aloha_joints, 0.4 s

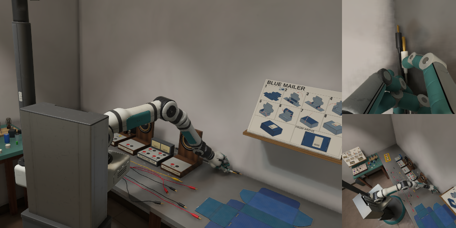R joints 28 75 63 -117 23 -11, 757 -476 28, 49 -66 -57, 20 72 -66, 22, tips 0 20 114, 21 -7 146, -15 -15 88, -10 13 146, -16 -5 147. Torso joints 704. Base. Camera -721 -542 787, 91 28 -30, 32 -94 9
[0.497, 1.302, 1.105, -2.035, 0.397, -0.185, 0.14, 0.000, 0.020, 0.114, 0.021, -0.007, 0.146, -0.015, -0.015, 0.088, -0.010, 0.013, 0.146, -0.016, -0.005, 0.147, 0.704, 0.000, 0.000, 0.000]

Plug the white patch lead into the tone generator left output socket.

[0.507, 1.343, 1.044, -2.032, 0.381, -0.205, 0.17, 0.000, 0.028, 0.100, 0.021, -0.007, 0.146, -0.013, -0.017, 0.093, -0.009, 0.013, 0.147, -0.016, -0.005, 0.147, 0.704, 0.000, 0.000, 0.000]
